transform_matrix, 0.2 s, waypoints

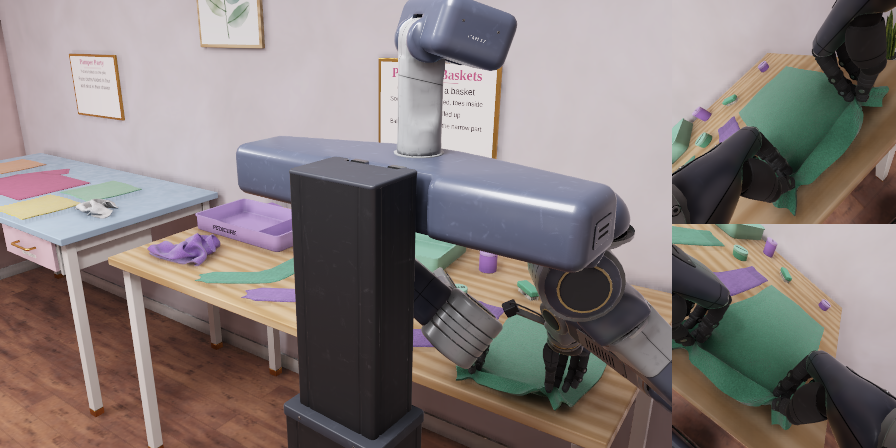R 403 -86 45, -9 5 -99, 98 17 -8, 0, tips 16 37 125, 22 52 126, 6 52 126, -13 47 121, -27 49 110. L 392 73 28, -2 -4 -100, -98 18 1, 0, tips 13 -35 126, 17 -51 125, 5 -49 126, -13 -47 122, -28 -49 109. Base. Camera -668 -458 751, 71 62 -32, 65 -76 -2
right matrix: -0.160 0.983 -0.086 0.403 0.985 0.165 0.054 -0.086 0.067 -0.076 -0.995 0.045; gripper: 0.000; thumb: 0.016 0.037 0.125; index: 0.022 0.052 0.126; middle: 0.006 0.052 0.126; ring: -0.013 0.047 0.121; little: -0.027 0.049 0.110
left matrix: -0.176 -0.984 -0.019 0.392 -0.983 0.176 -0.045 0.073 0.048 0.011 -0.999 0.028; gripper: 0.000; thumb: 0.013 -0.035 0.126; index: 0.017 -0.051 0.125; middle: 0.005 -0.049 0.126; ring: -0.013 -0.047 0.122; little: -0.028 -0.049 0.109
base: 0.000 0.000 0.000

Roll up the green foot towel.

right matrix: -0.156 0.977 -0.145 0.409 0.984 0.166 0.058 -0.085 0.081 -0.134 -0.988 0.047; thumb: 0.020 0.079 0.102; index: 0.018 0.027 0.114; middle: 0.005 0.041 0.120; ring: -0.013 0.047 0.122; little: -0.027 0.050 0.110
left matrix: -0.171 -0.981 -0.094 0.401 -0.983 0.176 -0.047 0.074 0.063 0.085 -0.994 0.037; thumb: 0.018 -0.063 0.115; index: 0.019 -0.036 0.120; middle: 0.005 -0.042 0.122; ring: -0.013 -0.048 0.122; little: -0.028 -0.050 0.109
